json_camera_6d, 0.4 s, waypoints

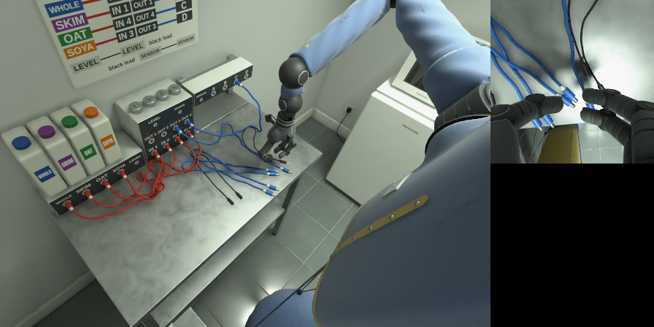R 112 -27 1102, -13 64 76, 81 -37 45, 24, tips 0 -23 159, 15 23 160, -15 23 160. Base. Camera 898, 10 -63 -77
{"arm": {"position": [0.112, -0.027, 1.102], "rotation": [-0.569, -0.670, 0.476, 0.812, -0.370, 0.451], "gripper": 0.024, "thumb": [0.000, -0.023, 0.159], "index": [0.015, 0.023, 0.160], "middle": [-0.015, 0.023, 0.160]}, "base": [0.000, 0.000, 0.000]}

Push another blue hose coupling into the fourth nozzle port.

{"arm": {"position": [0.160, -0.002, 1.123], "rotation": [-0.853, -0.459, 0.247, 0.509, -0.630, 0.586], "gripper": 0.023, "thumb": [0.000, -0.024, 0.159], "index": [0.015, 0.022, 0.160], "middle": [-0.015, 0.022, 0.161]}, "base": [0.000, 0.000, 0.000]}
